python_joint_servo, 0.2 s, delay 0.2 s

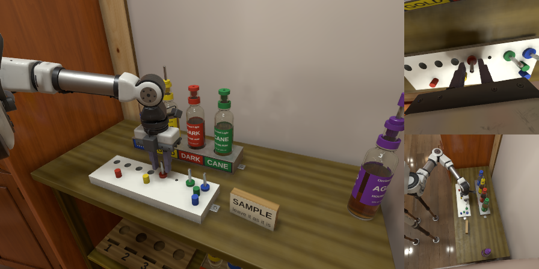R joints -69 89 104 129 100 80 114, 601 33 64, 0 1 -100, 9 -100 -1, 30. Torso joints 652. Base. Camera 176 -319 457, 78 40 -48, 44 -90 -4
arm.servo_j([-1.207, 1.557, 1.818, 2.259, 1.745, 1.393, 1.981])
arm.gripper.move(0.030)
torso.move(0.652)
base.move(0.000, 0.000, 0.000)

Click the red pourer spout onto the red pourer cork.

arm.servo_j([-1.204, 1.546, 1.842, 2.255, 1.770, 1.380, 1.978])
arm.gripper.move(0.000)
